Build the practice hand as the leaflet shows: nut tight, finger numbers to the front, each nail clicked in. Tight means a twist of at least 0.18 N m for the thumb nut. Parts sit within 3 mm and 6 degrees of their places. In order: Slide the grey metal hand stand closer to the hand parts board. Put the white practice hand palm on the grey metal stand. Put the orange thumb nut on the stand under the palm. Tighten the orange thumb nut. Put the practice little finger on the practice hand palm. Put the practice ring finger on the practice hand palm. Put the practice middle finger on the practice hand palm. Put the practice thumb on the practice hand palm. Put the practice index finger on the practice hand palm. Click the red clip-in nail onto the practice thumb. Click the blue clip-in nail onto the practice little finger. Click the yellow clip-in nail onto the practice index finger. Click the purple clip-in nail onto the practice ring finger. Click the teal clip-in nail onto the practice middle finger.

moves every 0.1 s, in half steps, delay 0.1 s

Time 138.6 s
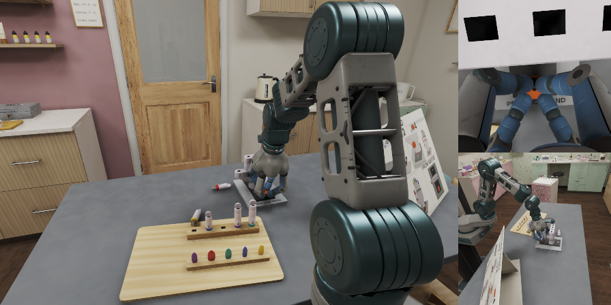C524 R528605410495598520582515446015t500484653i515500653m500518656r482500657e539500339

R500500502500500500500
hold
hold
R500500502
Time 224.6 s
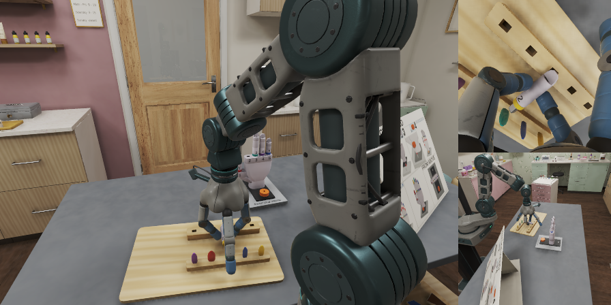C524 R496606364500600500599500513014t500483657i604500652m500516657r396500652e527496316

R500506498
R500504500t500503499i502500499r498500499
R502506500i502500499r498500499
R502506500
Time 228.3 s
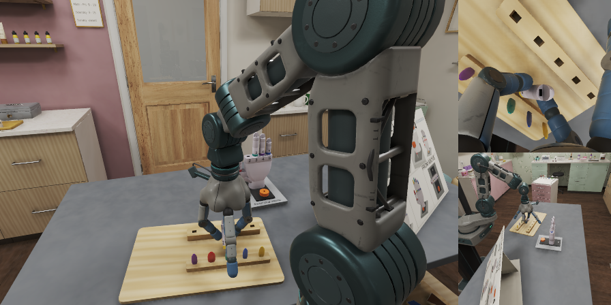C524 R497603360500600500599500513014t500483658i611500649m500516657r389500649e529495311

R501500496
R501498496
R501496494
R502494491
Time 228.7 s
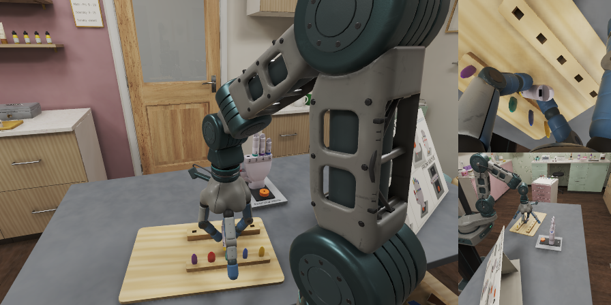C524 R497603359500600500599500513014t500483658i611500649m500516657r389500649e529494310

R502494491
R502494491
R502494491
R502494489
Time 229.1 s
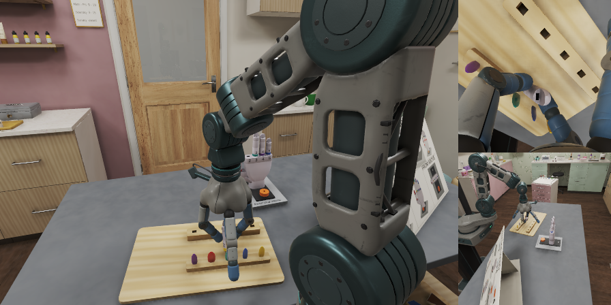C524 R497601357500600500599500513014t500483658i611500649m500516657r389500649e530494308

R500496490
R500496490
R502496489
R502496489
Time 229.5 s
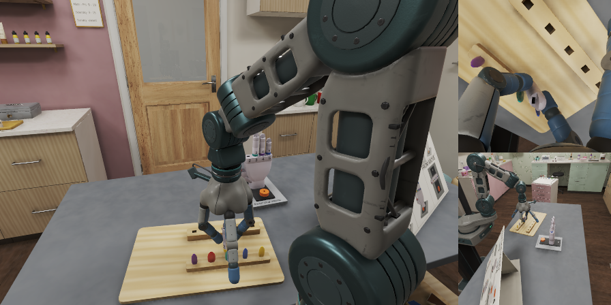C524 R497600355500600500599500513014t500483658i611500649m500516657r389500649e531494306

R502496489
R502496489
R502496489
R502496489
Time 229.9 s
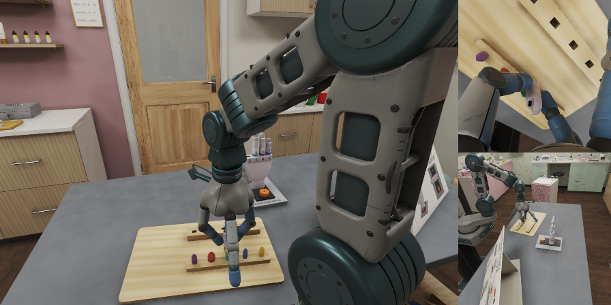C524 R498600353500600500599500513014t500483657i611500649m500516657r389500649e532494304

R500496498
R500496508
hold
hold
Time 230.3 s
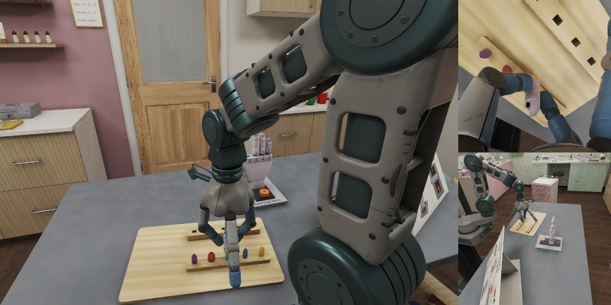C524 R498599352500600500599500513014t500484657i611500649m500516657r389500649e533493303

hold
hold
hold
hold
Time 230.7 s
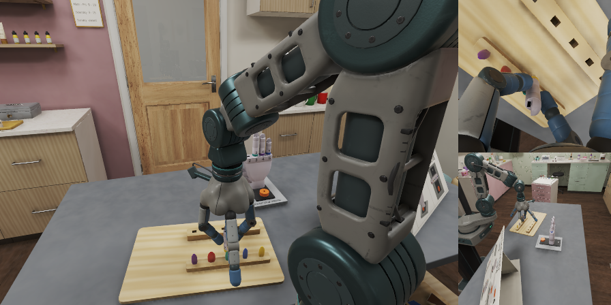C524 R498599353500600500599500513014t500484657i611500649m500516657r389500649e532494303

R500490500t500505498i499500501m500495498r501500501
R500480500t500505497i497500502r502500501
R500470500m500494497
R500466500t500504498i499500501m500493497
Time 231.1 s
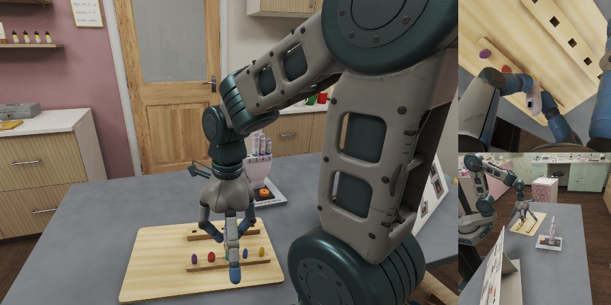C524 R498597353500600500599500513014t500484657i610500649m500517658r390500649e533493302

R500458502500496500500i498500501r503500502
R501448504500488500500i499500500r504500502
R502432510500480498500i501500499m500492497r504500502
R504418518500476498500t500506498i497500501m500491496r504500502
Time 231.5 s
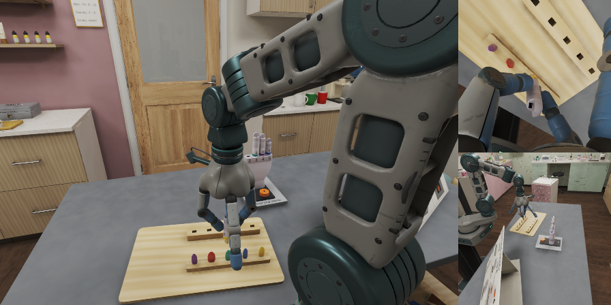C524 R498588353500600500599500517013t500484657i607500651m500517658r393500651e536493299

R509408533500470500500t500507497i494500503m500489495r505500503
R512406549500464500500t500508496i493500504m500488494r505500503
R515414562498462500500i493500504m500486493r505500502
R515426575498462498500t500509495m500485492r503500502
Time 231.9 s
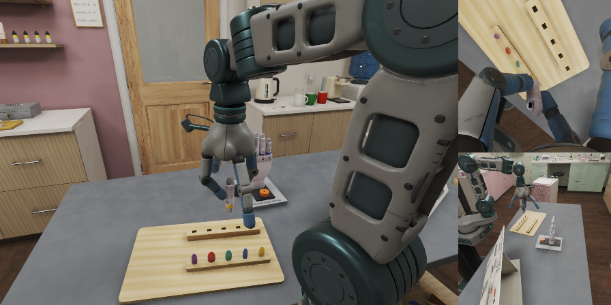C524 R499569359500600501593500538013t500485657i603500653m500516658r399500654e539493299

R519438586500460498500r502500501
R521448594500460500500
R522460602500462500500i499500500r501500500
R524468607500462500500
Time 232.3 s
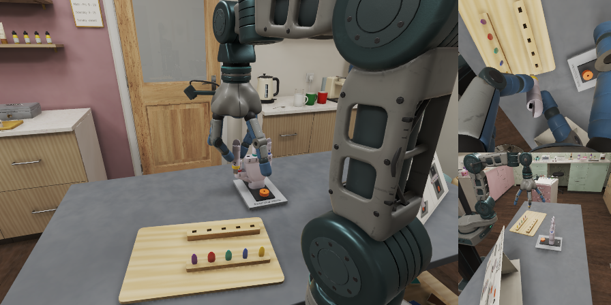C524 R503555376500600500578500562012t500485656i598500656m500516657r402500656e538494313

R524476611500462500500
R525484613500462500500
R525490615500464500500
R525498613502466500500
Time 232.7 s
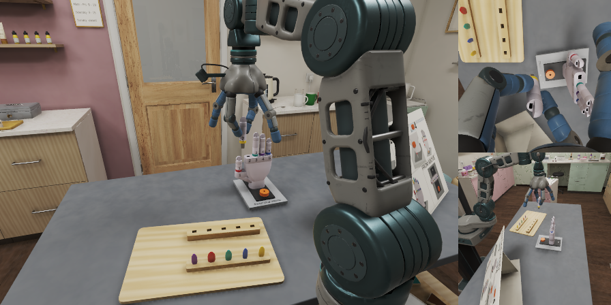C524 R508549398500600500558500581012t500485656i597500656m500516657r402500656e537498334

R526520607502468500500
R521540594502472502500
R513562563500484502500
R506574529500494502500
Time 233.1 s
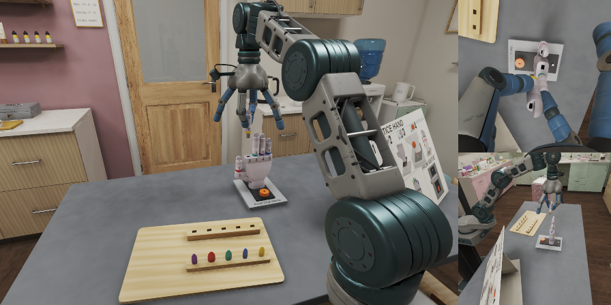C524 R513552420500600500538500593012t500485656i597500656m500516658r402500656e536512356

R502568508
R500550502e487490484
R500528500e484496491
R500512498
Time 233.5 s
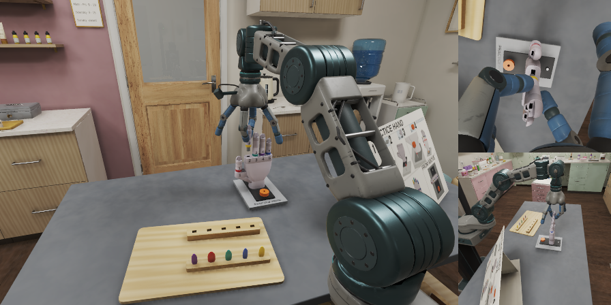C524 R514565424499600500535501594012t500485656i598500656m500516657r402500656e535512356

Rt500506497m500486493
Rt500503499m500491496
Rt500502499i502500499m500493496r498500499
Rt500503499i504500498r496500498
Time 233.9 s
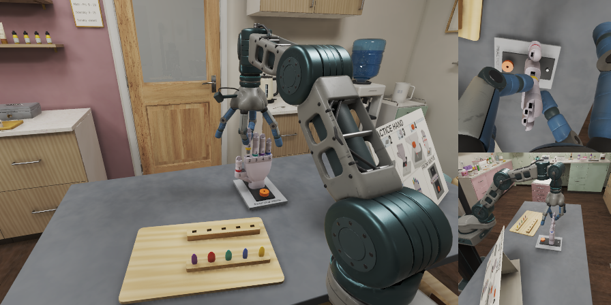C524 R514566424499600500536500593013t500485657i598500656m500516657r402500656e534512356

R500502500i505500498m500493497r495500498
R500504502502500502500i504500498r496500498e485506499
R502508502504500501500e473510497
R500510498t500505498i502500499
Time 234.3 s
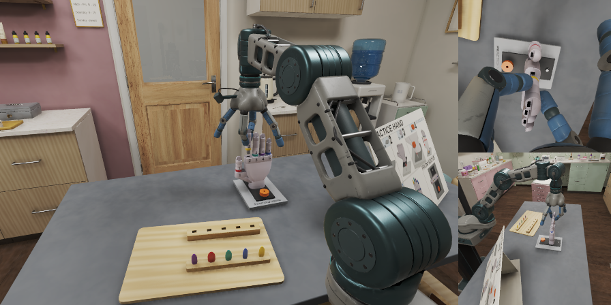C524 R514567424499600501536500593013t500484657i602500654m500516657r398500654e533513356

R502510498t500506497i499500500m500491496r501500500
R502510498t500505498i497500501m500493497r502500501
R502510500t500504498i499500501r501500501
R500508498i501500500r499500500
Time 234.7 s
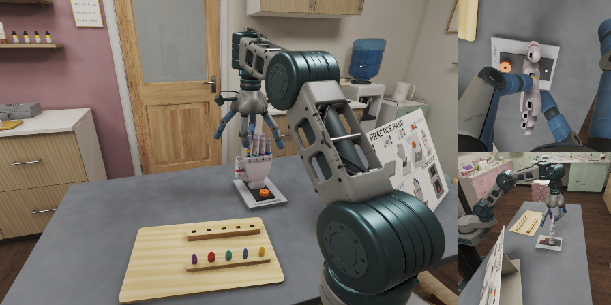C524 R514569424498600502536499593013t500484657i602500653m500516658r398500653e529515356

R502506500i502500499r498500499
R502508500i502500499
R500510500
R498510498
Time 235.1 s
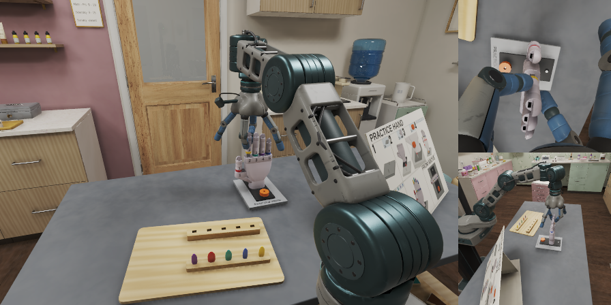C524 R514570424499600502536499593013t500484657i603500653m500516658r397500653e528516356

R500510500
R500512500
R500510500
R500506498
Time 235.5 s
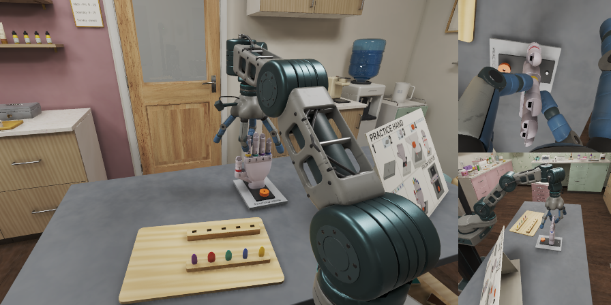C524 R514572424499600502536499593013t500484657i604500653m500516658r397500653e526518357

hold
Rt500505498i499500500m500491496
Ri497500502m500490495r502500501
Rt500507497i496500502m500488494r504500502
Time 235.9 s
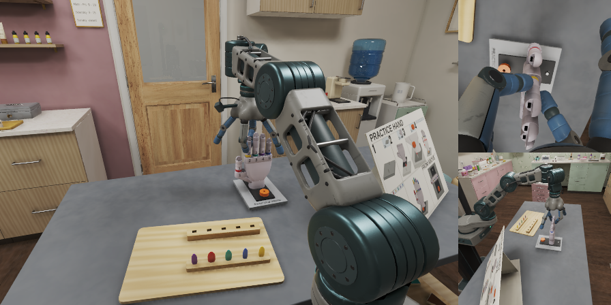C524 R514573424499600502536499593013t500484657i604500653m500516658r397500653e525518357

Rt500503498i499500501m500494497r502500501
Rt500499500i502500499m500501500r498500499
Rt500498500m500503500
Rt500496500m500504500r498500499
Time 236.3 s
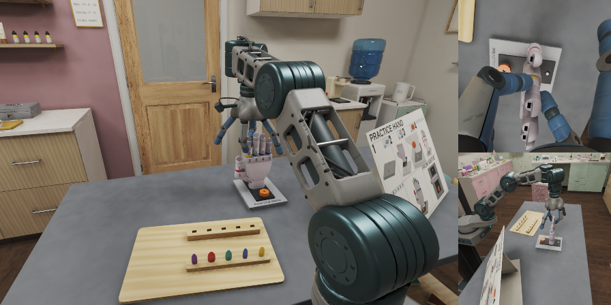C524 R514573424499600502536499593015t500483657i603500654m500517658r398500653e525518357

Rt500494500i507500496m500506500r493500496
Ri513500491r487500492
Ri514500490m500503500r486500491
Ri513500490r487500490
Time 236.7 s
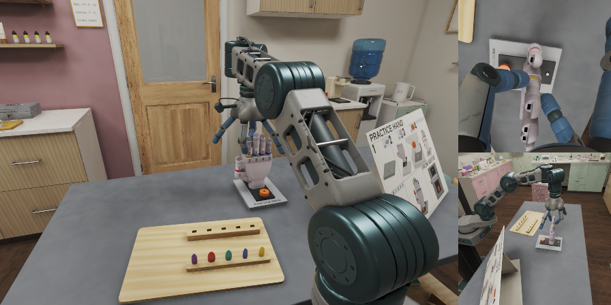C524 R514573424499600502536499593026t500477657i612500648m500523658r388500648e525519357

R500496502i509500493r491500493
R500488502i506500495r494500495
R502482500
R502480500
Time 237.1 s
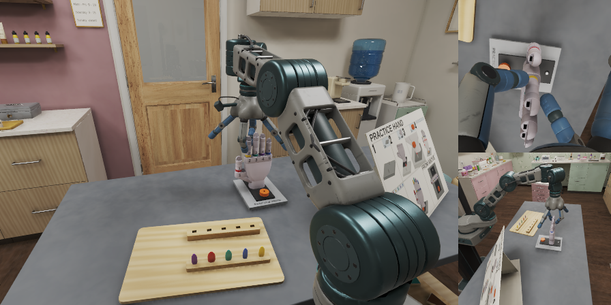C524 R514572424499600502536499593027t500477657i623500639m500523657r377500639e526518357

R500480500r499500499
R500478502
R500476502
R500474500
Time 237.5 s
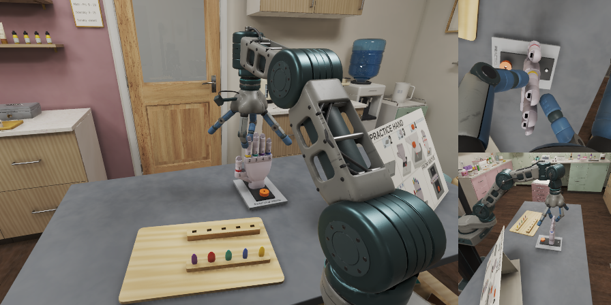C524 R514568424499600502536498593027t500477657i624500638m500523657r376500638e530513355

R498472500e533486500
R498470502e530494506
R503466504e518504511
R501460506
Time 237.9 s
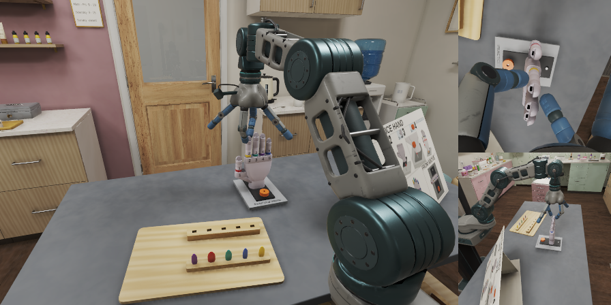C524 R514563423499600502536499593027t500477657i624500638m500523657r376500638e537510354

R495462495t500504500m500495500
R492468479
R487472456500498500500t500504500m500495500
R480478433t500504500m500496500
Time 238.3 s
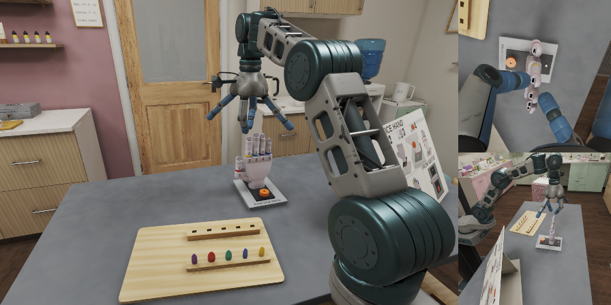C524 R513555421499600502535499593020t500480657i624500638m500519658r376500638e538510355

R472482414500496498500t500502499m500496498
R470488402t500502500m500498500
R469492396498496500500t500502499i499500501m500495498r501500500
R469496394498496500500t500506497i494500505m500490495r504500503e498468407
